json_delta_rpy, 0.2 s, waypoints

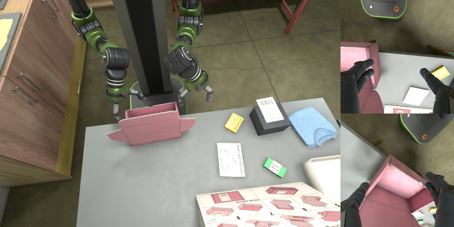R 427 -87 102, 16 21 -96, -72 69 4, 121, tips 0 -70 145, 12 68 146, -12 68 147. L 430 188 113, 13 -3 -99, 1 100 -3, 99, tips 0 59 146, 12 -58 147, -12 -58 147. Base. Camera 843 67 819, -46 1 -89, 12 99 -5

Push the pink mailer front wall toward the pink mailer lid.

{"right": {"position": {"x": 1.2, "y": 1.0, "z": -35.3}, "rotation": {"roll": -0.7, "pitch": -0.4, "yaw": -0.2}, "thumb": {"thumb_x": 0.0, "thumb_y": 0.3, "thumb_z": 0.1}, "index": {"index_x": 0.0, "index_y": 0.6, "index_z": 0.1}, "middle": {"middle_x": 0.0, "middle_y": -0.1, "middle_z": 0.1}}, "left": {"position": {"x": -1.1, "y": 0.6, "z": -0.5}, "rotation": {"roll": 0.5, "pitch": 0.3, "yaw": 0.0}, "thumb": {"thumb_x": 0.0, "thumb_y": 0.1, "thumb_z": 0.0}, "index": {"index_x": 0.0, "index_y": -0.8, "index_z": 0.1}, "middle": {"middle_x": 0.0, "middle_y": -0.4, "middle_z": -0.1}}, "base": {"forward": -0.1, "left": 0.0, "turn_left": 0.0}}
